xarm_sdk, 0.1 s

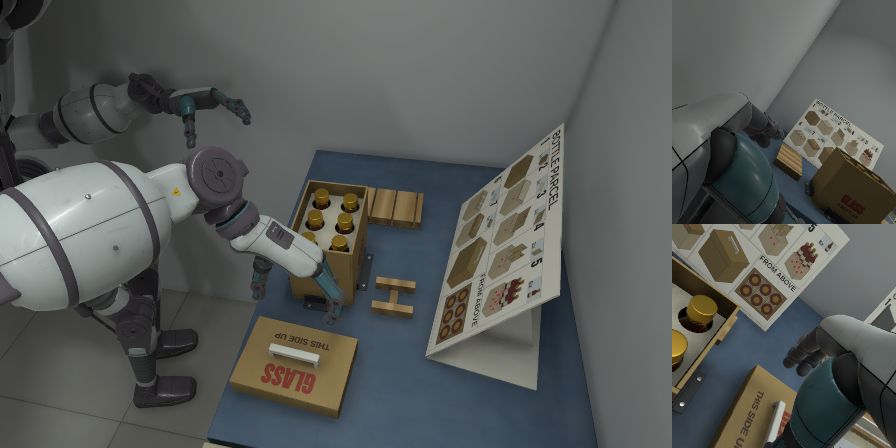R 526 -500 151, -8 -12 -99, 89 -46 -2, 107, tips 21 -5 153, 30 121 155, 6 122 154. L 407 46 144, 29 -91 -28, -94 -23 -24, 119, tips 21 13 152, 30 -130 154, 6 -130 154. Camera 528 -943 776, 11 69 -72, 98 -20 -3
right.set_servo_cartesian([526.2, -499.6, 150.7, -179.0, 8.1, 62.9])
right.set_gripper_position(761)
right.move_thumb(21.3, -5.4, 153.1)
right.move_index(29.6, 121.4, 154.9)
right.move_middle(5.6, 121.7, 154.4)
left.set_servo_cartesian([406.6, 45.8, 144.5, -140.1, -68.3, -114.2])
left.set_gripper_position(850)
left.move_thumb(21.4, 13.5, 151.9)
left.move_index(29.9, -129.6, 153.6)
left.move_middle(5.8, -130.1, 154.5)

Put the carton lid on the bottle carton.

right.set_servo_cartesian([511.4, -530.2, 121.4, -180.0, 15.2, 62.5])
right.set_gripper_position(766)
right.move_thumb(21.7, -6.1, 153.6)
right.move_index(29.6, 121.8, 154.8)
right.move_middle(5.6, 121.4, 154.4)
left.set_servo_cartesian([406.8, 45.7, 144.4, -140.1, -68.3, -114.2])
